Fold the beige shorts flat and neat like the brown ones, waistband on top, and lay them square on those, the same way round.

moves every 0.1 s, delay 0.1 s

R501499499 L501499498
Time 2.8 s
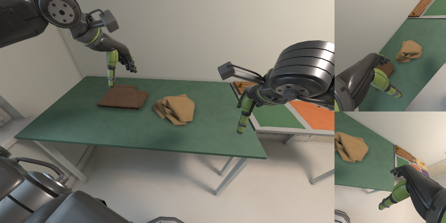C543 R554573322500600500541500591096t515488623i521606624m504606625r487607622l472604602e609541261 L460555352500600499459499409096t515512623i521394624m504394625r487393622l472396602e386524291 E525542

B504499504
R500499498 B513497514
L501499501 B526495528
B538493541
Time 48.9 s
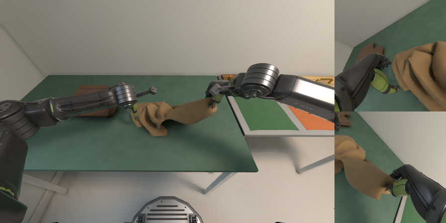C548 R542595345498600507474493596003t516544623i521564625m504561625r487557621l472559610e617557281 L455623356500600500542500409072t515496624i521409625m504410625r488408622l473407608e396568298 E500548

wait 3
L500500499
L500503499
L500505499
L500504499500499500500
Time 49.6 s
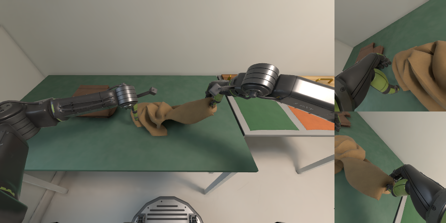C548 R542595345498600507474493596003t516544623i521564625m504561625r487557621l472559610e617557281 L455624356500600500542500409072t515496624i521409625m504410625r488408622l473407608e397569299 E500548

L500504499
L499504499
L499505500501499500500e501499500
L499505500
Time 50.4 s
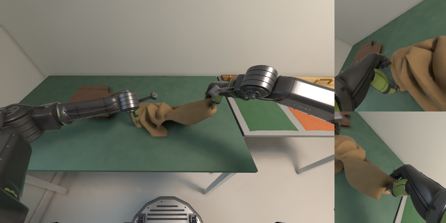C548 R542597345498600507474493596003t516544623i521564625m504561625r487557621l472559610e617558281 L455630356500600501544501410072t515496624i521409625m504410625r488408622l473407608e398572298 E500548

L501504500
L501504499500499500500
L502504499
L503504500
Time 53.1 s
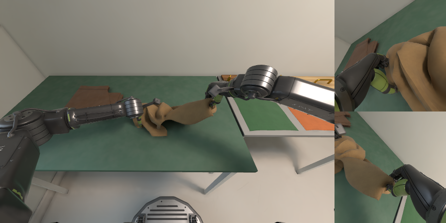C548 R542596345498600507474493596003t516544623i521564625m504561625r487557621l472559610e617558281 L457638357499600501546501411073t515497625i521409625m504410625r488408622l473407608e401577299 E500548

hold
Lt501500500i500503501m500500501r500507500l500506501
Lt501490500i500507500m500503500
Lt501478499i500513500m500507500
Lt502468496i500517499m500510499r500502500l500502500
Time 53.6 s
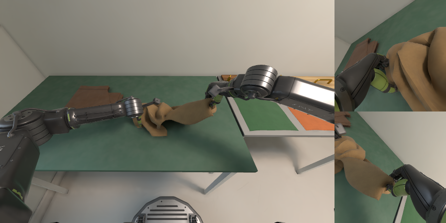C548 R542596345498600507474493596003t516544623i521564625m504561625r487557621l472559610e617558281 L457638357500600501546501411067t515494625i521414625m504411625r488415622l473413609e401576299 E500548

Lt502470494i500517498m500512499r500506500l500505500
Lt502475493i500519497m500516499r500513500l500513500
Lt501484494i499517496m500515498r500515500l500514500
Lt501488496i499515497m500513499r500513500l500512500
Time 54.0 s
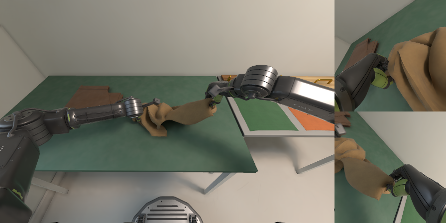C548 R542597345498600507474493596003t516544623i521564625m504561625r487557621l472559610e617558281 L457638357500600501546501411015t517460620i521433624m504427624r488425622l473423609e401576299 E500548

Lt501491496i500512497m500509499r500509500l500509500
L500503498t501490497i500512498m500507500r500506500l500507500
Lt501488496i500512497m500507499r500505500l500505500
Lt501487495i499513496m500507499r500505500l500504500
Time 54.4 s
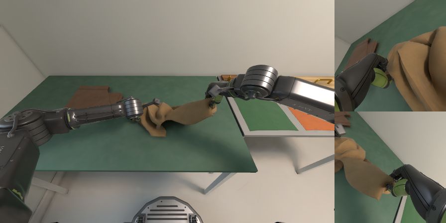C548 R542596345498600507474493596003t516544623i521564625m504561625r487557621l472559610e617558281 L457638357500600502546502411006t516458620i521439624m504436624r488436622l472435609e401577299 E500548

Lt502485494i499514496m501508498r500505500l500504500
Lm501508498
Lt502484493i499515495m500508498r500503499l500503500
L500503497t502483493i499515495m500509498r500503500l500503500
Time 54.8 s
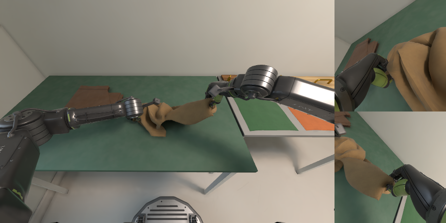C548 R542596345498600507474493596003t516544623i521564625m504561625r487557621l472559610e617558281 L457638357500600502546502411005t516458620i521440625m504438624r487441622l472440609e401577299 E500548

Li500516495r500503500
Lt502482492l500502500
Lt502481492i499517494m501509497r500503500l500502500
Lt502480491
Li499517494m500510497l500502500
Lr500502499
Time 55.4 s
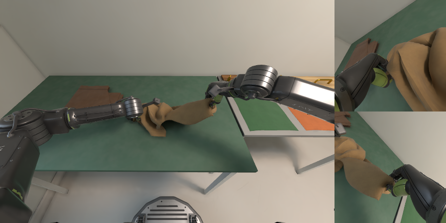C548 R542596345498600507474493596003t516544623i521564625m504561625r487557621l472559610e617558281 L457638357500600502546502411004t516459621i520440625m504440625r487446622l472444609e400576299 E500548

L500503497i500518493
Lt502479490i499518493l500501500
Lm501509496r500501500
Lt502478490i498518493
hold
Li499519493m501510496
R500498499 L498502497499501500500r500501500l501501500
L495499497499502500500
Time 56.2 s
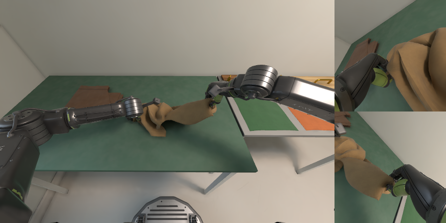C548 R542596345498600507474493596003t516544623i521564625m504561625r487557621l472559610e617558281 L457638357500600502546502411003t517459622i522441626m504441625r487448621l472446609e400576299 E500548

R500496499 L491494496499502500500
R500495499501501500500 L488489496500503500500t501477490m500510496r500501500l500501500
R501495498 L486485496500504500500i498519492
R501494498501501501500 L486482496500504500500m500510496
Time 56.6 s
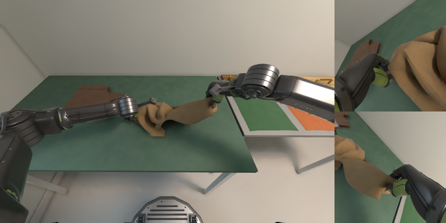C548 R542595345498600508475492596003t516544623i521564625m504561625r487557621l472559610e617557280 L453635355499600501542501409002t517459622i522441626m505442626r487449622l473447609e397575297 E500548

R502494498501501501500 L488480496501505500500t501476489i497520492r500501500l500501500
R502494499501501500500 L490479496501505500500m500511495
R503493499502502500500 L492480496502504500500
R503493499502502501500 L492479496503504501500r500501500l500501500
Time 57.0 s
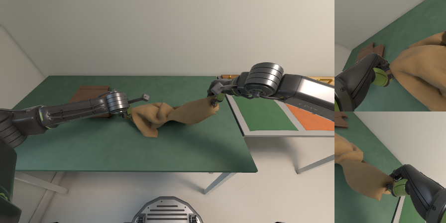C548 R543593345498600509476490597003t516544623i521564625m504561625r487557621l472559610e618557280 L448626354499600502535502406002t516459622i519441626m504443626r487450622l473448609e390570293 E500548

R503492499502502501500 L492478495503505501500i501521491e489487492
R503492499503502500500 L493478495503505501500t502476488
R504492500503502500500 L493477495503505501500
R504492500502502501500 L494477495503505500500i496520492
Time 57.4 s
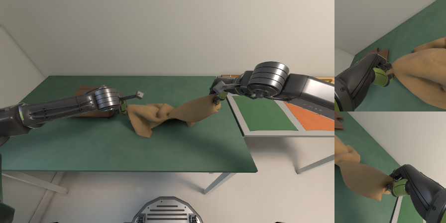C548 R545591345498599513480486597003t516544622i521564625m504561625r487557621l472559610e619556278 L445617353498600507528507404002t519459623i525442626m504443626r487451622l472449609e385566289 E500548

R505491500502502501500 L495477495503504500500t500475488
R505490499502502500500 L495477495503504501500
R505490499503502500500 L496477495502505501500i495520492m501511496
R505490500503502501500 L496477495502505501500r500501500
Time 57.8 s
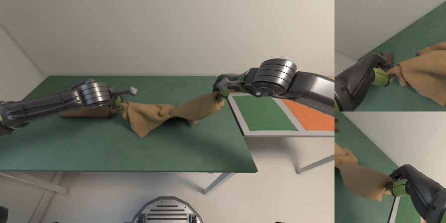C548 R547587346497599516483483597003t516544622i521564625m504561625r487557621l472559610e620555277 L443608351498599511522512403002t519459623i525442626m504443626r487451622l472449609e381562285 E500548

R504490500502502501500 L497476496503505501500m500511495l500501500
R504490499502502500500 L498477496503505500500t500473487i496521491
R505489499503502500500 L499477496503504500500r500501500e495489494
R505488500504503501500 L499477496504503500500
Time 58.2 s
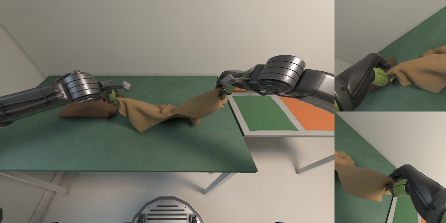C548 R549583346497598520486480597003t516544622i521564625m504561625r487557621l472559610e620555275 L442598350498599516514516402001t518459623i522442627m503445626r487452622l472450609e378559282 E500548

R505488500504503501500 L500477496505503500500i498522491
R505488499503503500500 L500476496505503500500
R505488499504503500500 L500476496504503501500m502510495
R505487499504503500500 L500477496504503501500
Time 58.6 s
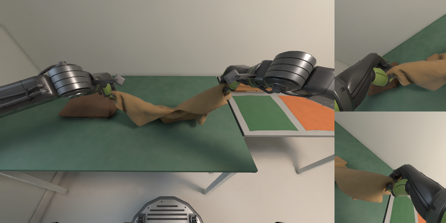C548 R551578347498597525490474596003t516544622i521564625m504561625r487557622l472559610e621554274 L442588349498597523510523403001t518459623i522442627m503445626r487452622l472450609e376555279 E500548

R505486499504503500500 L500478496505503500500l500501500
R506485499504503501500 L499476497505503500500
R506484499504503501500 L499476497505503500500
R506485499504503500500 L500477497504503500500
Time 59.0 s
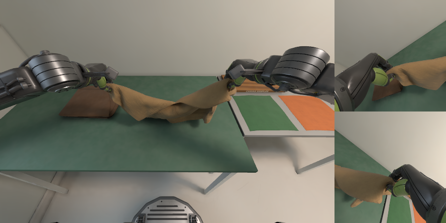C548 R554573347498595531495469595003t516544622i521564625m504561626r487557622l472559610e622553272 L442578348499596529505529405001t518459623i522442627m504445626r487452622l472451609e375552277 E500548

R505486500503503500500 L500478497504503500500
R505486500503503500500 L500479497504503500500
R504488499503502500500 L500484497503502500500e498494496
R503491499502502500500 L500487498503501500500e499493497
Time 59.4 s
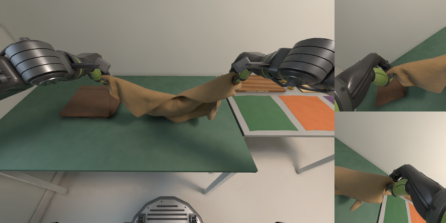C548 R556567347500593536499464593003t516545622i521564625m504561626r487557622l472559610e622551272 L442569347500594535501535406001t518459623i522441627m504445626r487452622l472451609e374550275 E500548

R502494499501501500500 L500492498502501500500
hold
hold
hold
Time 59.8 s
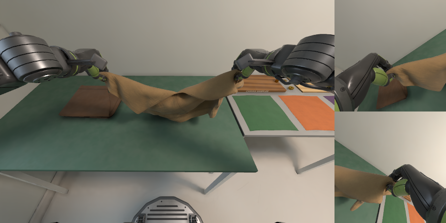C548 R557565348500593537500463593003t516545622i521564625m504561626r487557622l472559610e623551271 L442566347500593537500537407001t518459623i522441627m504445626r487452622l472451609e373548274 E500548

hold
hold
hold
hold
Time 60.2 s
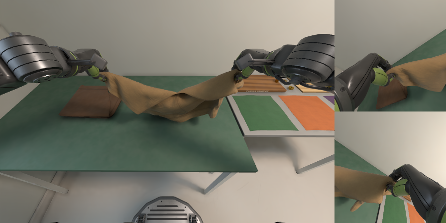C548 R557565348500593537500463593003t516545622i521564625m504561626r487557622l472559610e623551271 L442566347500593537500537407001t518459623i522441627m504445626r487452622l472451609e373548274 E500548

hold
hold
hold
hold
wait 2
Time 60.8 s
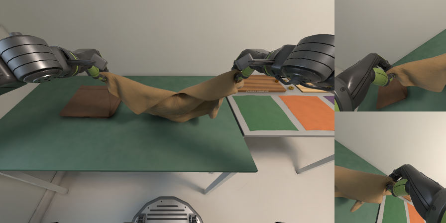C548 R557565348500593537500463593003t516545622i521564625m504561626r487557622l472559610e623551271 L442566347500593537500537407001t518459623i522441627m504445626r487452622l472451609e373548274 E500548

hold
hold
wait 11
R500494498501500501500 L499495499501500500500
R500490498502500501500 L499490499502500500500
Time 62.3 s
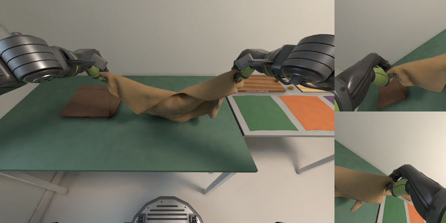C548 R557565348500593537500463593003t516545622i521564625m504561626r487557622l472559610e623551271 L442566347500593537500537407001t518459623i522441627m504445626r487452622l472451609e373548274 E500548

R500485498504500500500 L499484498503500500500
R501481498504500500500 L499481498504500500500
R501477498504500500500 L499478498505500500500
R501476498505500500500 L499476498505500500500
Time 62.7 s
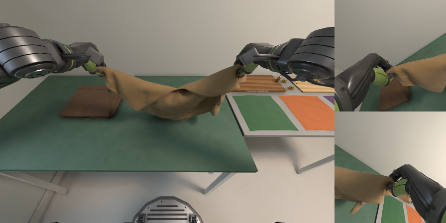C548 R557559347500591541500459591003t516545622i521564625m503561626r487557622l472559610e623550271 L441561347500591541500541409001t518459623i522441627m504445626r487452622l472451609e373547274 E500548

R501475498506500500500 L499474498505500500500
R501475498505500500500e500490498 L499474498505500500500
R501475498505500500500e499490499 L499475498505500500500
R501475498506500500500 L499475498505500500500
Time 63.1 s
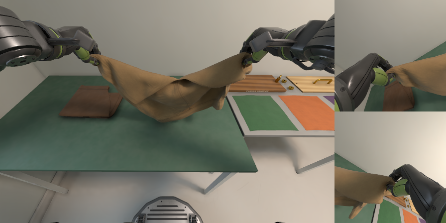C548 R558549347500588548500452588003t516545622i521564625m503562626r487557622l472559610e623547271 L441550347500588547500547412001t518459623i522441627m504445626r487452622l472451609e374545274 E500548

R501475498506500500500 L499475498506500500500
R501475498505500500500 L498475498506500500500
R501475498505500500500 L498475498505500500500
R501475498505501500500 L499475498505500500500
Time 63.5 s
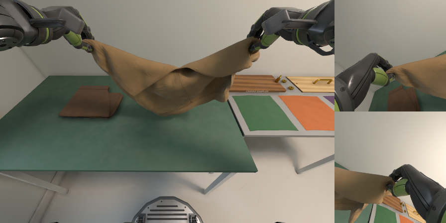C548 R558539347500584555500445584003t516545622i521565625m503562626r487557622l472559610e622544271 L440539348500584554500554416001t518459623i522441627m504445626r487452622l472451609e374542274 E500548

R501476498505501501500 L499475498506500500500
R501476498506500501500 L499475498506500500500e501491498
R501475498506500500500 L499475498505500500500
R501474498506500500500 L499475497505500500500
